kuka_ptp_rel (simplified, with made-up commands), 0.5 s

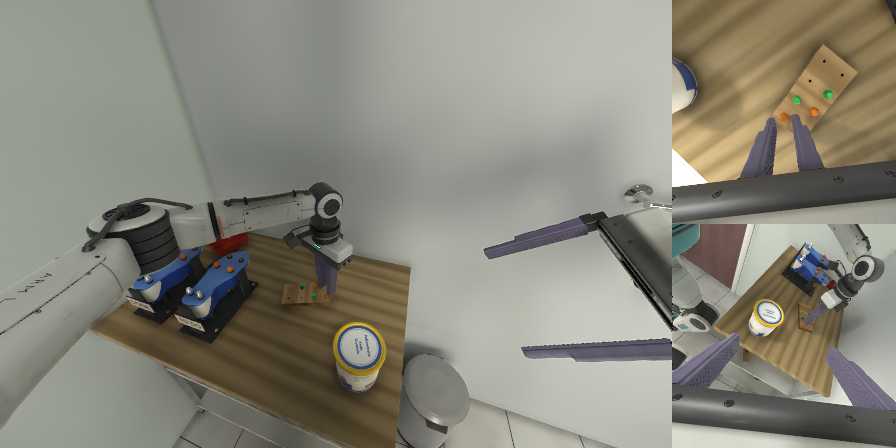R joints 44 53 -15 110 -70 91 -64, 424 -170 271, 8 78 -62, 91 20 36, 128. L joints 84 24 -90 72 85 -86 17, 557 145 58, 0 0 -100, 51 86 0, 23. Torso joints 246. Base. Camera 156 21 536, 81 20 -55, 24 -97 0

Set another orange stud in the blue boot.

R: PTP_REL {A1 -0.07, A2 0.02, A3 0.02, A4 0.04, A5 0.00, A6 -0.03, A7 -0.03}
L: PTP_REL {A1 -1.20, A2 -0.51, A3 -1.92, A4 -0.98, A5 -0.27, A6 2.67, A7 -0.64}
